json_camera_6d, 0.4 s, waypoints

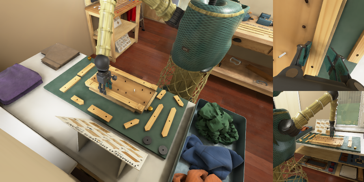R -213 -15 982, -7 65 76, -49 64 -59, 53. Base. Camera 825, 7 -65 -76
{"arm": {"position": [-0.213, -0.015, 0.982], "rotation": [0.869, 0.412, -0.274, -0.489, 0.638, -0.595], "gripper": 0.053}, "base": [0.000, 0.000, 0.000]}

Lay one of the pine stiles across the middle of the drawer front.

{"arm": {"position": [-0.219, 0.023, 0.909], "rotation": [0.865, 0.417, -0.279, -0.497, 0.633, -0.594], "gripper": 0.053}, "base": [0.000, 0.000, 0.000]}
